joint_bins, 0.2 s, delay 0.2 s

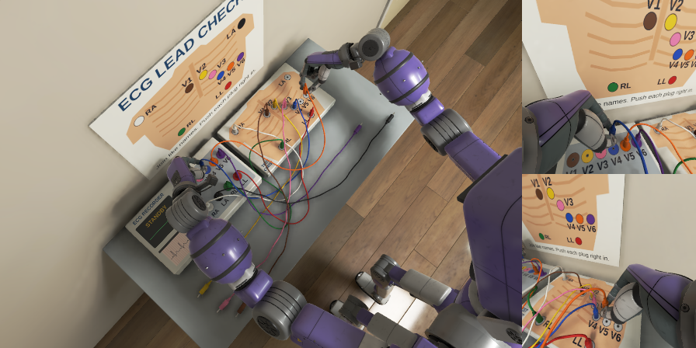R joints 75 29 -10 63 62 -74 3, 665 -251 116, -4 54 -84, 100 7 0, 0, tips 15 36 125, 16 59 126, 7 45 63, -10 43 55. L joints 85 15 -20 54 48 -64 19, 731 127 132, 2 -55 -84, -100 -4 0, 1, tips 13 -35 124, 16 -57 125, 7 -45 63, -11 -43 56. Torso joints 420. Base. Camera 401 243 1054, 20 -21 -96, -75 -66 -1

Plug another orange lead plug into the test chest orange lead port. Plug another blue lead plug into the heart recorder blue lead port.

128 125 129 119 130 133 121 0 128 128 128 128 128 128 128 128 128 128 128 128 127 126 129 122 130 134 123 0 128 128 128 128 128 128 128 128 128 128 128 128 128 128 128 128
